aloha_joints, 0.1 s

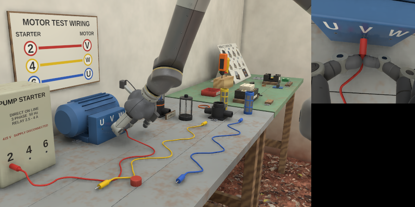R joints -39 47 -29 114 -20 -21 138, 704 144 39, 64 6 -77, 17 -98 6, 0, tips 0 -14 156, 30 115 166, 0 9 158, -30 114 166. Torso joints 772. Base. Camera 22 794 372, 61 -75 -25, -77 -64 1
[-0.684, 0.825, -0.498, 1.982, -0.354, -0.361, 2.404, 0.00, 0.000, -0.014, 0.156, 0.030, 0.115, 0.166, 0.000, 0.009, 0.158, -0.030, 0.114, 0.166, 0.772, 0.000, 0.000, 0.000]

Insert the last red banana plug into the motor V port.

[-0.652, 0.835, -0.475, 1.932, -0.381, -0.332, 2.409, 0.00, 0.000, -0.006, 0.153, 0.030, 0.117, 0.163, 0.000, -0.004, 0.151, -0.030, 0.112, 0.167, 0.772, 0.000, 0.000, 0.000]
